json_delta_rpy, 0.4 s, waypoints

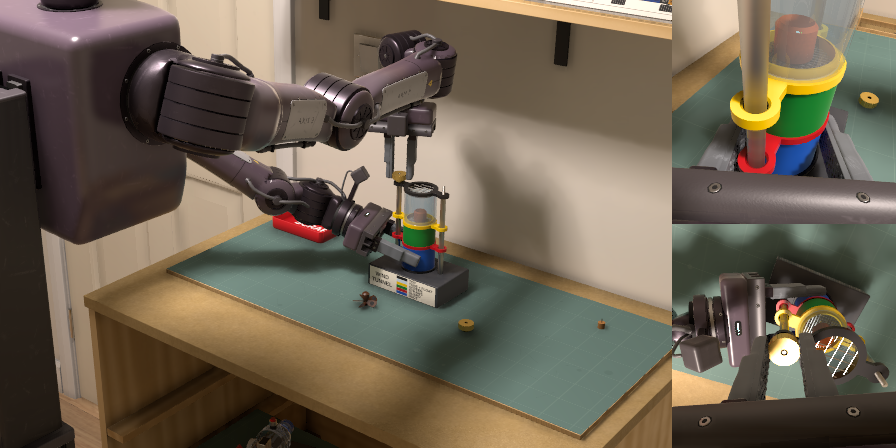R 657 -56 218, -1 0 -100, 47 -88 0, 24. L 656 -101 78, 35 -88 -31, -93 -37 0, 54. Base. Camera -756 -1175 910, 68 61 -40, 67 -74 0

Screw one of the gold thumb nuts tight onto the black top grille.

{"right": {"position": {"x": -0.5, "y": -0.5, "z": -0.4}, "rotation": {"roll": -0.1, "pitch": -0.4, "yaw": -50.0}, "grip": 0.14}, "left": {"position": {"x": 0.2, "y": -0.1, "z": -0.7}, "rotation": {"roll": 0.0, "pitch": 0.1, "yaw": 0.0}, "grip": 0.41}, "base": {"forward": 0.0, "left": -0.1, "turn_left": 0.0}}
